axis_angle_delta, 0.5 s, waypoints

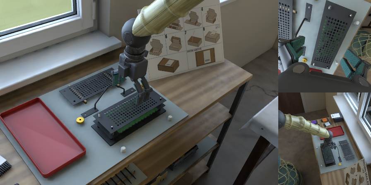R 686 -233 128, 1 1 -100, -98 22 0, 112. Base. Camera 283 406 798, 37 -65 -66, -82 -57 9

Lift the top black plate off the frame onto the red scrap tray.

position: -1.5 0.3 -1.4; rotation: -0.48 0.85 0.24 0.6
base: 0.1 0.0 0.0
